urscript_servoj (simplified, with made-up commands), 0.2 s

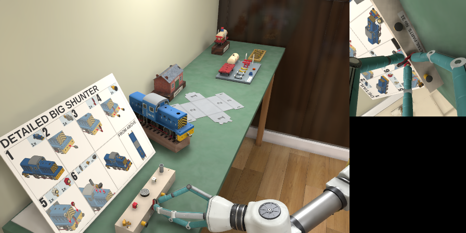R joints 1 18 -57 91 -70 -52 -25, 540 -5 44, 96 3 -27, -16 86 -48, 14, tips 0 -13 200, 12 6 200, -12 7 200. Torso joints 457. Base. Camera 241 507 676, 39 -77 -51, -89 -45 1
servoj([0.0255, 0.3147, -0.9974, 1.5866, -1.2182, -0.9076, -0.4351])
rq_move(234)
set_thumb([0.000, -0.013, 0.200])
set_index([0.012, 0.006, 0.200])
set_middle([-0.012, 0.007, 0.200])
set_torso([0.457])
set_base([0.000, 0.000, 0.0000])

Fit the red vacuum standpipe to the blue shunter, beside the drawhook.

servoj([0.0421, 0.3090, -0.9919, 1.5717, -1.2033, -0.8943, -0.4392])
set_index([0.011, 0.006, 0.200])
